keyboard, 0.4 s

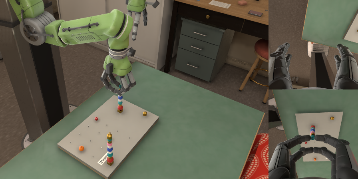R -36 590 710, -1 100 0, 82 0 -57, 8, tips 18 -13 131, 18 11 131, -18 6 130, -18 -7 130. L 28 503 1026, 0 100 0, -34 0 -94, 126, tips 18 74 147, 18 -74 147, -18 -74 147, -18 74 147. Base. Camera 726, 2 63 77, 100 -4 0

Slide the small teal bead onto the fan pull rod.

R> f5 z6 thumb 0 -5 0 index 0 5 0 middle 0 5 0 ring 0 -5 0
